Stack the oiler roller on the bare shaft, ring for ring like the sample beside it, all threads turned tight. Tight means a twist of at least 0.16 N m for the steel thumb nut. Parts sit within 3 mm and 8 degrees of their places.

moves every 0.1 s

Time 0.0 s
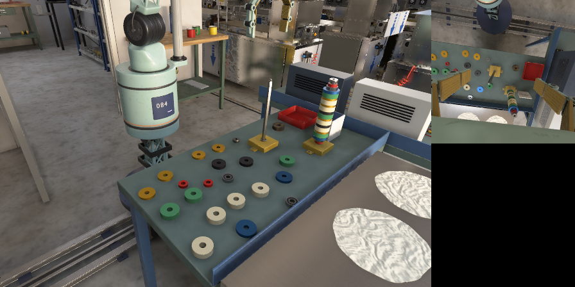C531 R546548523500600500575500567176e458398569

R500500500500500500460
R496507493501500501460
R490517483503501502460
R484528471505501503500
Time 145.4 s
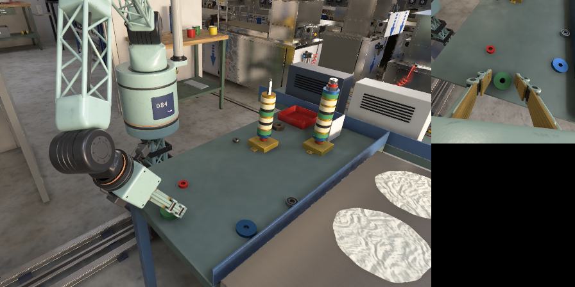C531 R466643399535582545579500438070e430487442

R499510499
R500505500
hold
hold
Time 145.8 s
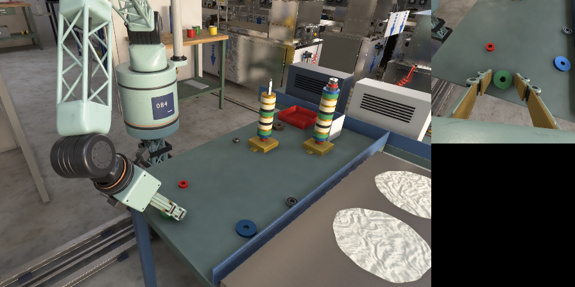C531 R466645399535582545579500438070e430489441

hold
R500500500500500500475
hold
hold
hold
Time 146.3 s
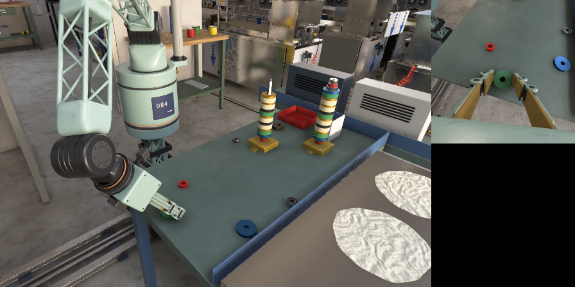C531 R466645399535582545579500438053e430489441

hold
hold
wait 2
R502485503500500500490
R506470508
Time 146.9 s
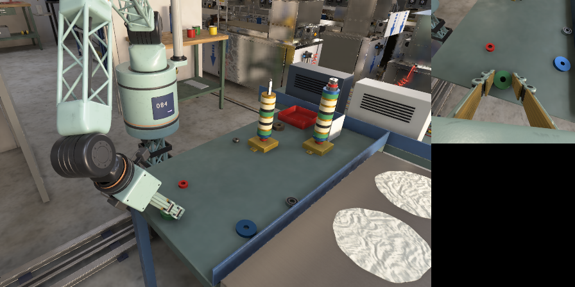C531 R466643399536582545579500438053e430488442

R516461519
R526465530
R532468538
R532468539
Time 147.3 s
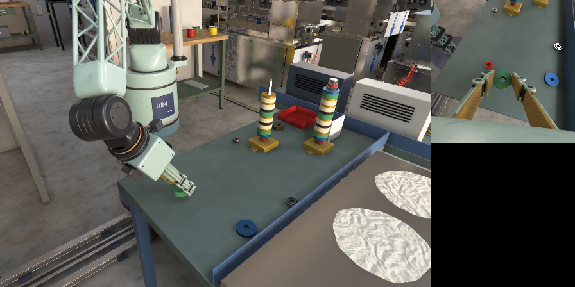C531 R475629410535583543578499438053e436470451

R532469539
R533469539
R533470539
R533469539
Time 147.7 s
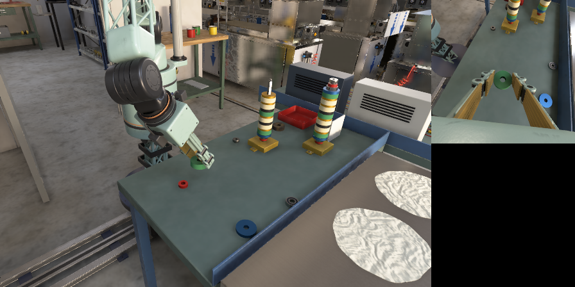C531 R488616426535583543578499438053e444455463

R533469539
R533469539
R533470538
R533469539
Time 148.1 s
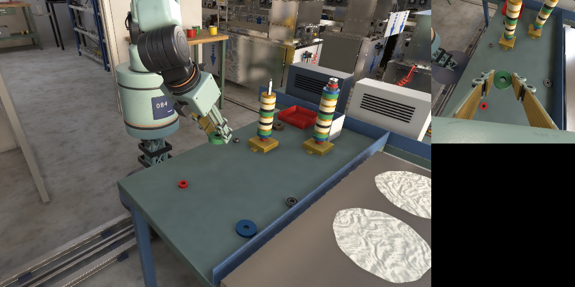C531 R502604442535583543578500438053e451442477

R533469539
R533469539
R533470538
R534469538
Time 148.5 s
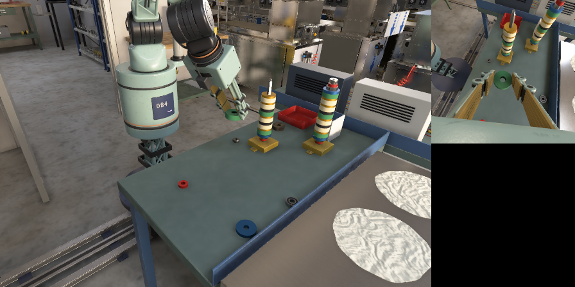C531 R515591458535583544578500438053e457430492

R533469538
R533469539
R533470539
R534470539
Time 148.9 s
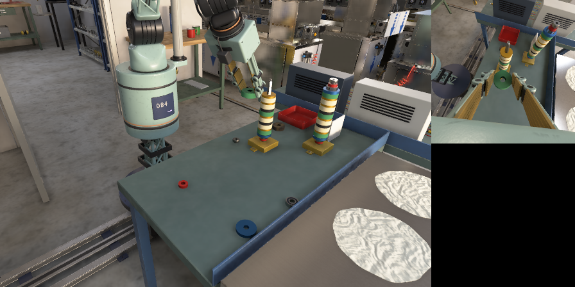C531 R528579474535583543578500438053e462421507

R533472538
R531476536
R528486533
R525496529
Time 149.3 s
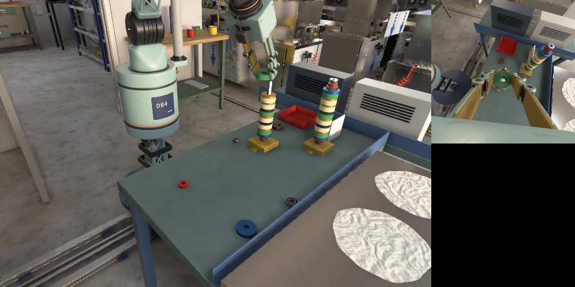C531 R541569489534583544579500438053e465415520

R521503523
R517506518
R510505511
R505503505
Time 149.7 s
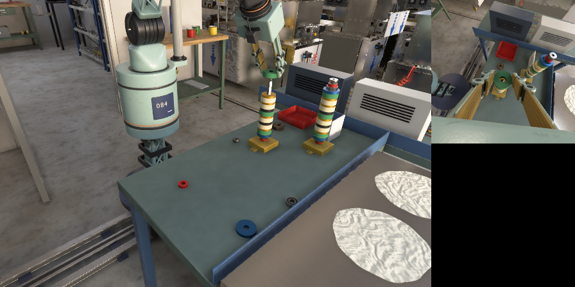C531 R548571497535582545579500438053e469415523

hold
hold
hold
R500506501
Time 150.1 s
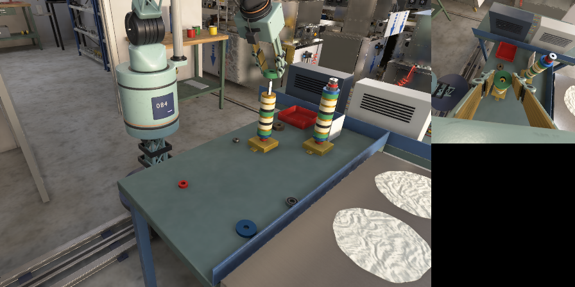C531 R548571497536582545579500438053e469415523

R501513501
R501517501
R500517500
R500520500
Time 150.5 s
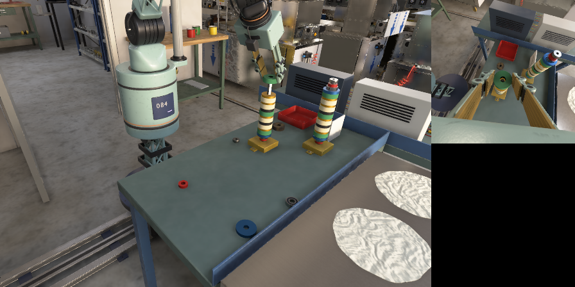C531 R548577497535582545579500438053e472418520

R500524500
R500526500
R500523500
R500514500
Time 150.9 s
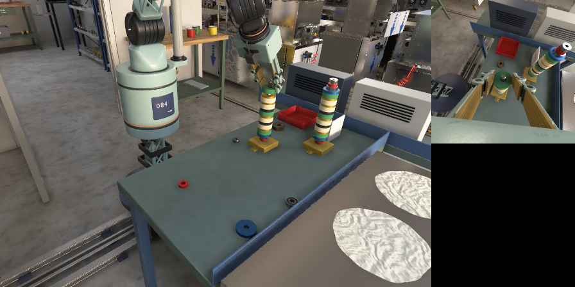C531 R548587497535582546579500438053e476423514

R500506500499500501516
hold
hold
hold
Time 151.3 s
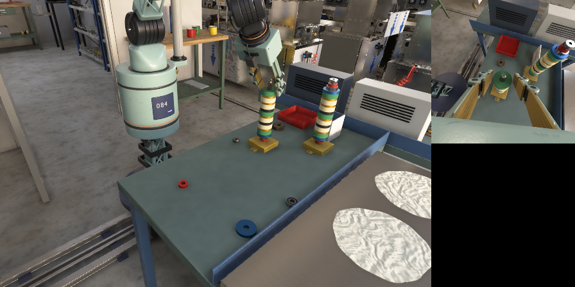C531 R548589497535582545579501438069e477423514

hold
hold
R491496489
R482493476500501499504
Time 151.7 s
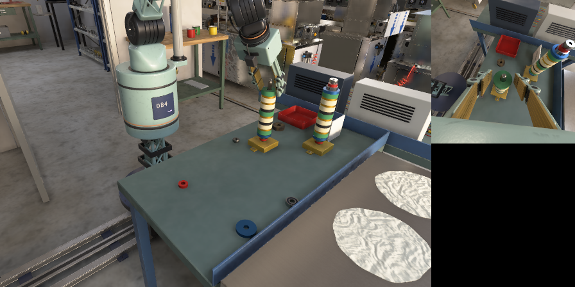C531 R547588496535582545579501438069e476423513

R476495462500505499500
R478504455500508500500
R484514451500512501500
R488522450500516501500
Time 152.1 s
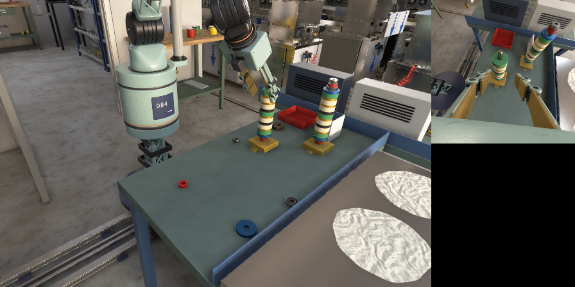C531 R539589479540582542572500431073e469425505

R490525451499518500500
R490526449498518500500
R490525449498518500500
R491526450499518500500
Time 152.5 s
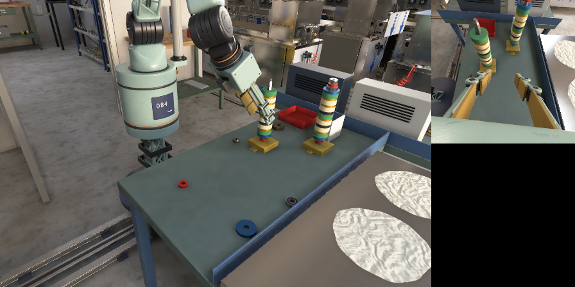C531 R535599459549582532553501415073e465433492

R491526450498519501500
R491526449498519501500
R491525450498519500500
R490526450498518500500
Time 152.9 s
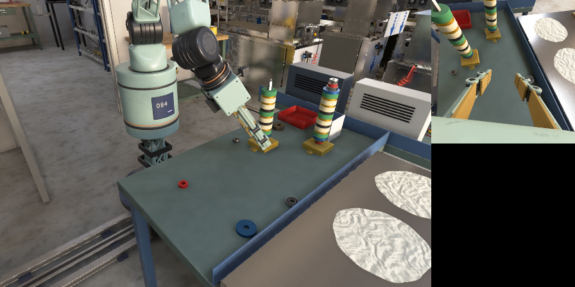C531 R531609438554582519531502405073e461441481

R491525450498518500500
R491525449498519501500
R490525449498519501500
R491525450498519500500
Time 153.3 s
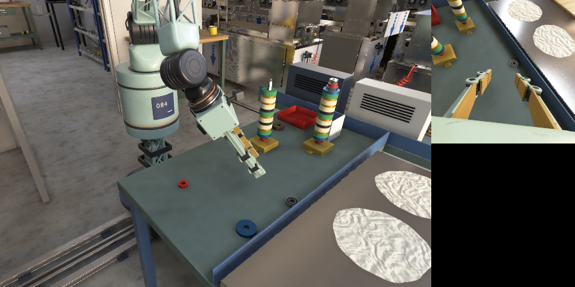C531 R527620418557582506507502400073e458450472

R490526449497519500500
R491525449497519500500
R491524451498519501500
R491523453498518501500
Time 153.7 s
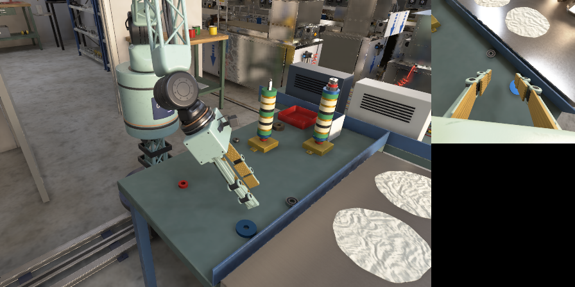C531 R523630398557582492483502402073e457460463

R493519463498515501500
R495513473498511500500
R499506485497507500500
R500503493
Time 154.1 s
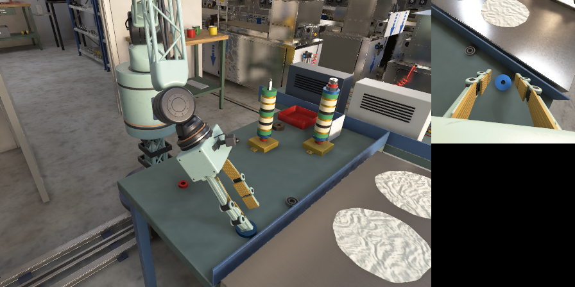C531 R520636386555582483468501405073e457465459

hold
hold
hold
R500509499
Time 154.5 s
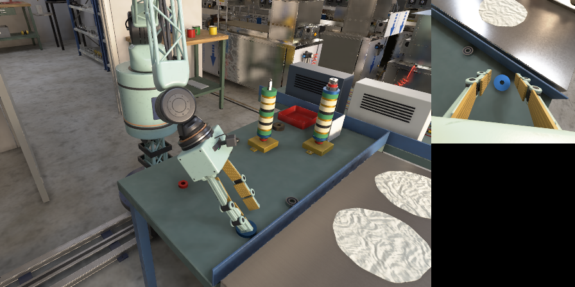C531 R520636385554582481467500406073e457465459

R500519499
R501523499
R501518500500500500500
R500509500
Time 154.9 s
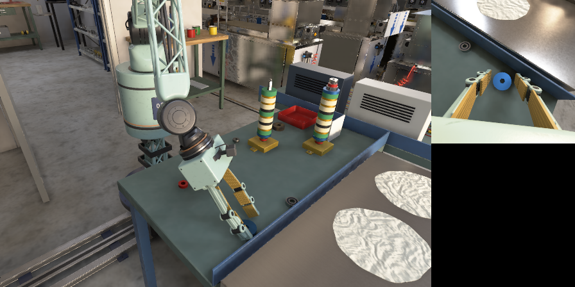C531 R520643385554582481467500406073e458471456

R499505500
hold
R500500500500500500475
hold
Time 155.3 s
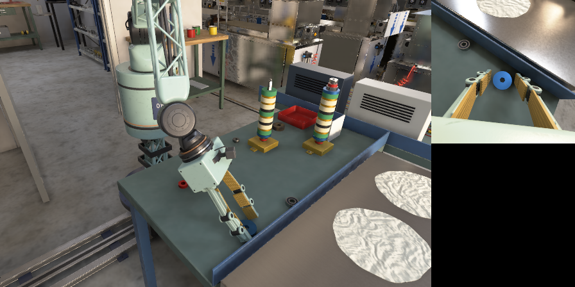C531 R520645385554582481467500406073e458472455

hold
hold
hold
hold
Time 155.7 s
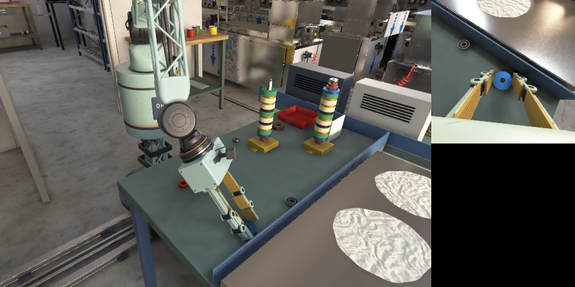C531 R520645385554582481467500406056e458472455

hold
hold
R501485504500499500500
R502469510500497500500
R505460525500492500500
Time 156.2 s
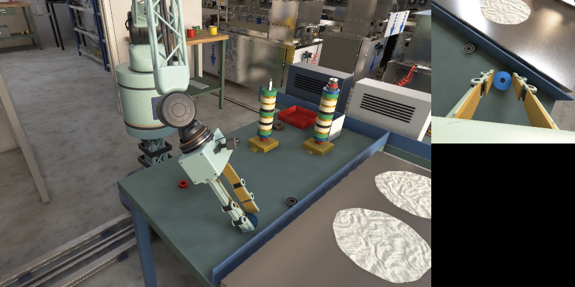C531 R521636388555582482469499405056e458467458

R510463538501487501500
R512466546501484500500
R512466549502483500500
R512467549502483500500
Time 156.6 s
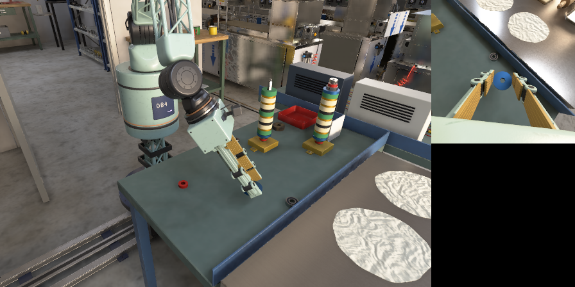C531 R525623406557582492489498401056e458453469

R513468549502483500500
R512466550502483500500
R512467549502482500500
R513468550503482500500
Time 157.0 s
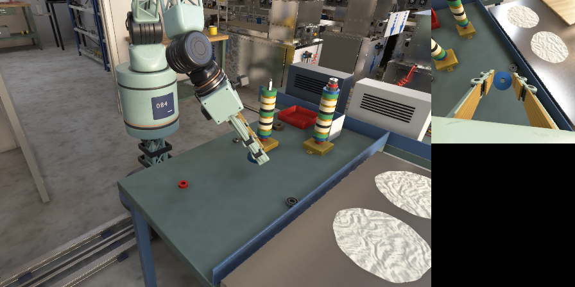C531 R530609426556582505512498401056e459441480

R513467549503482500500
R512467548502483499500
R512467549502483499500
R512467549502483500500
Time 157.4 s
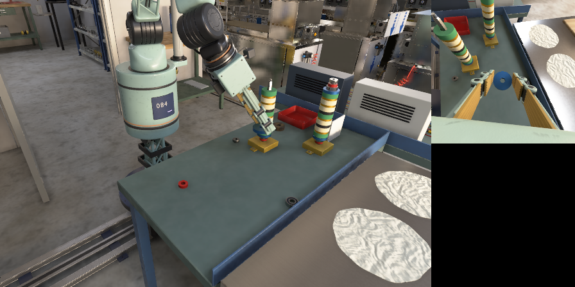C531 R535595446554582518534498406056e461431492

R512466549502482500500
R512467549502482500500
R512467550502483500500
R512467549502483500500
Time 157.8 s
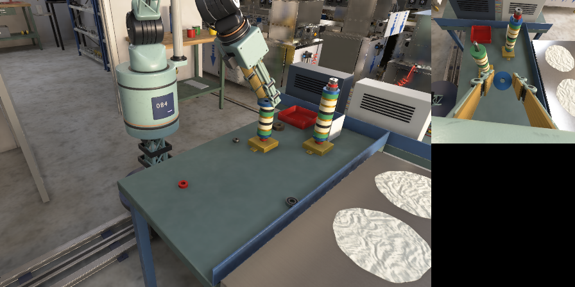C531 R540582465548583529554498416056e463423505

R511467549502483500500
R511469548502484500500
R512474546503485500500
R511484542502489500500
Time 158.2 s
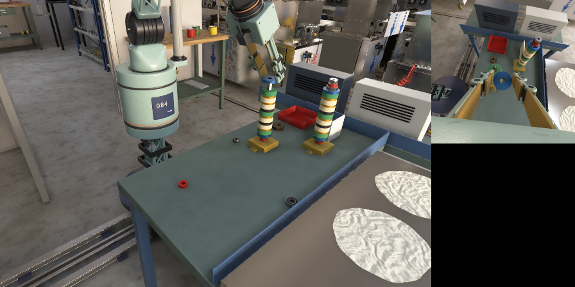C531 R545570484540583539570499429056e465416519

R509495537502493499500
R507502532
R506506524
R504506515
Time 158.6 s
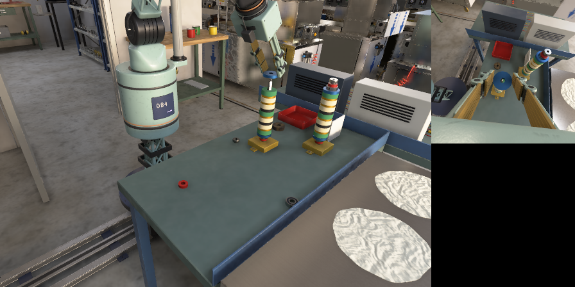C531 R548571496540582541573499432056e467414524

R502503507
hold
hold
hold
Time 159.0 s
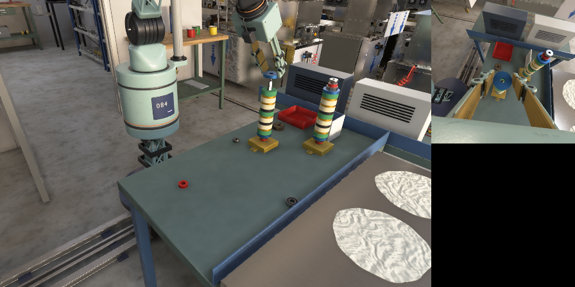C531 R548571497539582542573500432056e467414525

hold
R500507501
R501515501
R501519501
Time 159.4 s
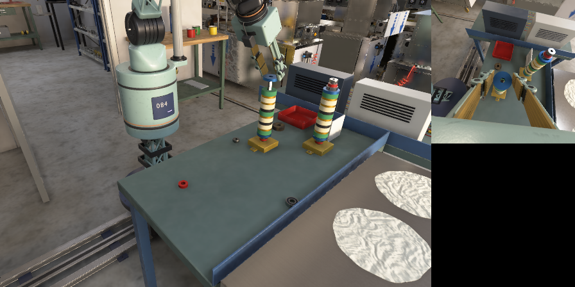C531 R548575498539582542573500432056e469415523

R500518500
R500519500
R500521500
R500515501
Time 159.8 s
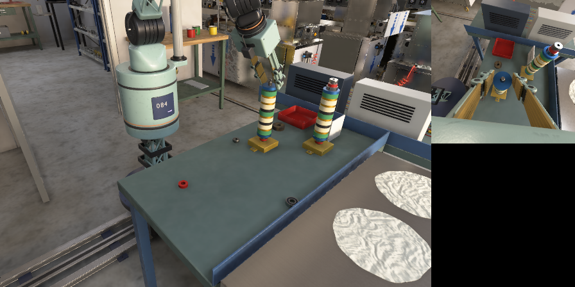C531 R548583498540582542573500432056e472419518

R500506500500500501514
hold
R500500500
hold
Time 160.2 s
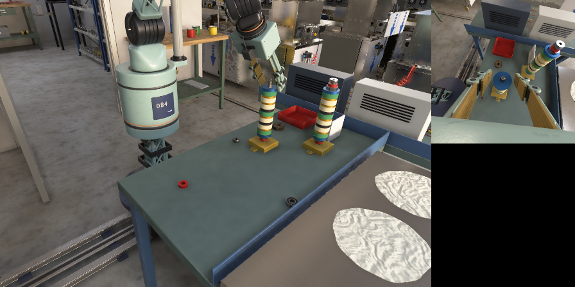C531 R548584498539582542573500432071e473419517

hold
hold
R489496488
R478492476
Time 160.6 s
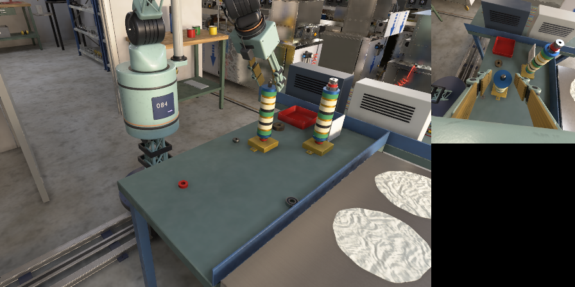C531 R546583495539582542573500432071e472419517

R467490464
R465493460500499500484
R468501455498495500500
R476509453496491501500
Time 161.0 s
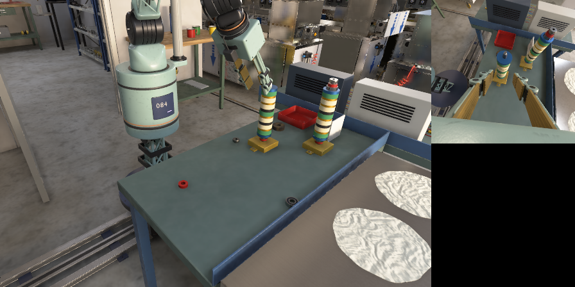C531 R532581478538582542576498435055e464420510

R491517456493486501500
R503521461491483502500
R512523467490482502500
R515523469490482501500
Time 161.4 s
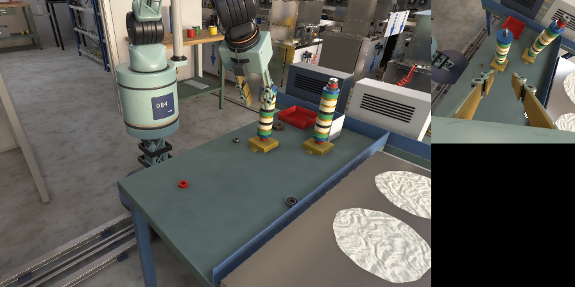C531 R534589463527587541589494455054e469429499

R515523470489482501500
R515523469489482500500
R516522470489482500500
R516522470489482500500
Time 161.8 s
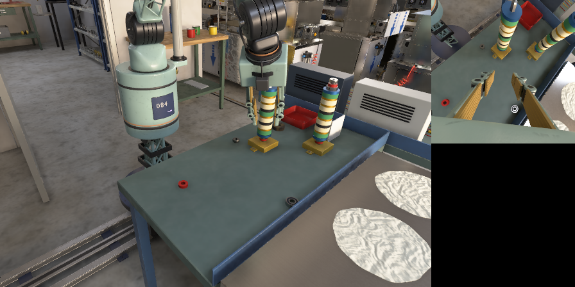C531 R539598450517592536597490480054e478438493

R516522471489482500500
R516523470489482500500
R516523470489482500500
R516522470489482500500
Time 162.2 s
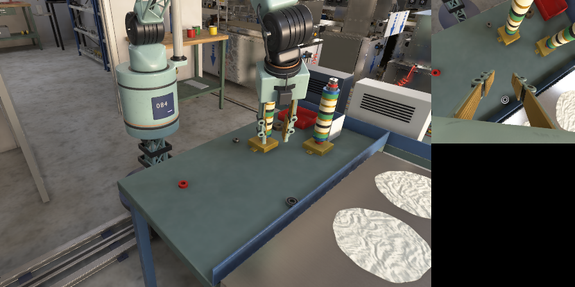C531 R545607438508596527599489507054e487447488

R516522470489482500500
R516522470489482500500
R515522470489482500500
R516523470489482500500
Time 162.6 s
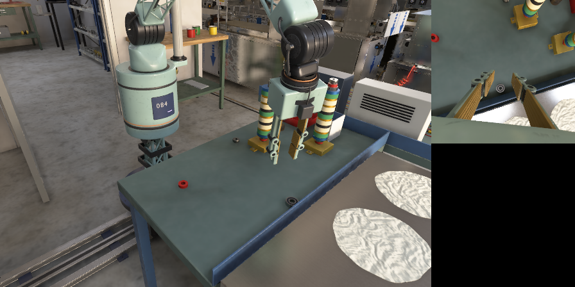C531 R551616426502599517594492533054e495456485

R516523470488482499500
R516524471489482499500
R515528472489483500500
R514534474490485500500
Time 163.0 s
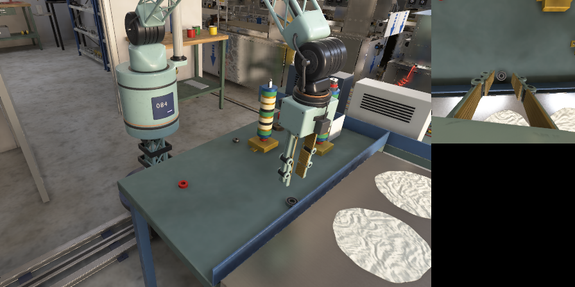C531 R557627414499600505583498556054e501465482

R509535484493490500500
R504528494
R501517500
R501508501498500499500
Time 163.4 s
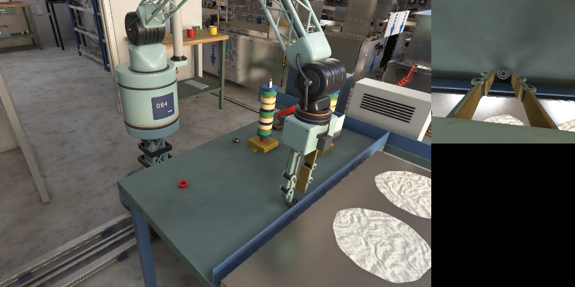C531 R559637411499600501579500561055e505473479

hold
hold
hold
R500510501
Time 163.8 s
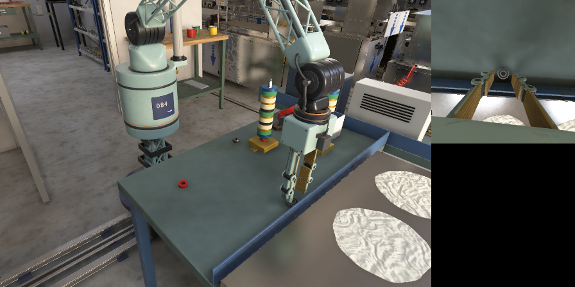C531 R559637411500600500579500561054e505472479

R501519501
R501523501
R501518501
R500510501
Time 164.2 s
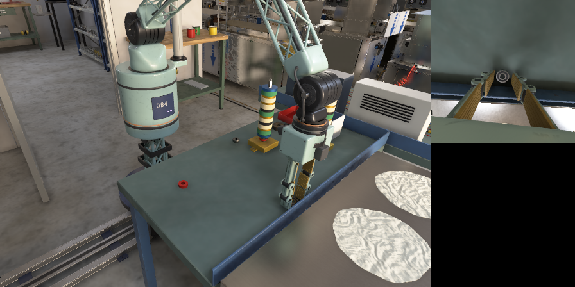C531 R559645411500600500579500561054e507477477

R500505500
hold
R500500500500500500475
R500500500
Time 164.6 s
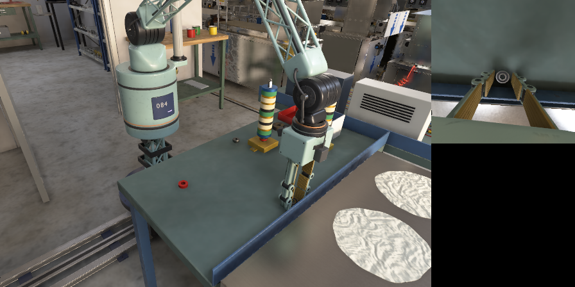C531 R559646412500600500579500561048e507478477

hold
hold
hold
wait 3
R500486502
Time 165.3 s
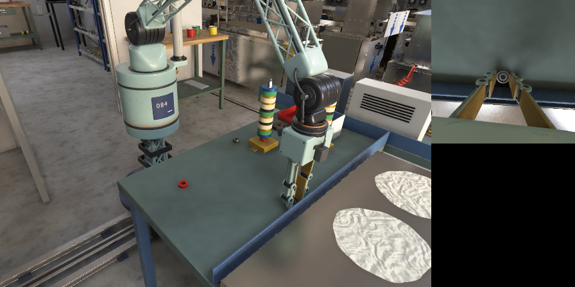C531 R559645412500600500579500561038e507478477

R499471506500502500500
R498459518500506500500
R496460531500510500500
R495461539501512501500
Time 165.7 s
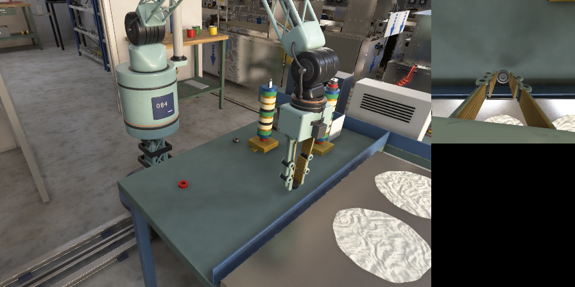C531 R558630420501600498585500553038e504465484

R495460541501513501500
R496463540502513501500
R495463541503513501500
R494462541503513501500
